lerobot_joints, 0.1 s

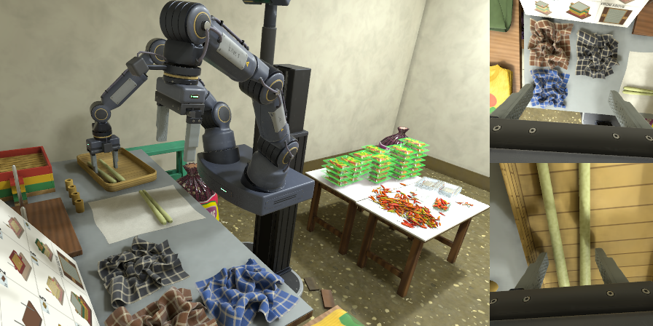R joints -10 40 -29 93 -2 46 74, 509 -297 809, 0 0 -100, -99 -11 0, 68. L joints 9 36 -3 23 -17 109 -20, 557 417 1152, 10 0 -99, 0 -100 0, 110. Torso joints 446. Base. Camera 836 997 1390, -57 -72 -39, -80 59 7
{"right_j1.pos": -10.3, "right_j2.pos": 40.4, "right_j3.pos": -28.6, "right_j4.pos": 92.5, "right_j5.pos": -2.1, "right_j6.pos": 46.2, "right_j7.pos": 73.6, "right_grip.pos": 62, "left_j1.pos": 9.0, "left_j2.pos": 36.1, "left_j3.pos": -2.8, "left_j4.pos": 23.2, "left_j5.pos": -17.4, "left_j6.pos": 109.4, "left_j7.pos": -19.6, "left_grip.pos": 100, "t1.pos": 445.9, "forward.pos": 0.0, "left.pos": 0.0, "turn_left.pos": 0.0}

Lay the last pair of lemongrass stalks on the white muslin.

{"right_j1.pos": -9.6, "right_j2.pos": 41.5, "right_j3.pos": -28.4, "right_j4.pos": 92.9, "right_j5.pos": -1.7, "right_j6.pos": 44.5, "right_j7.pos": 73.3, "right_grip.pos": 62, "left_j1.pos": 9.0, "left_j2.pos": 36.1, "left_j3.pos": -2.8, "left_j4.pos": 23.2, "left_j5.pos": -17.4, "left_j6.pos": 109.4, "left_j7.pos": -19.6, "left_grip.pos": 100, "t1.pos": 445.9, "forward.pos": 0.1, "left.pos": 0.0, "turn_left.pos": 0.0}
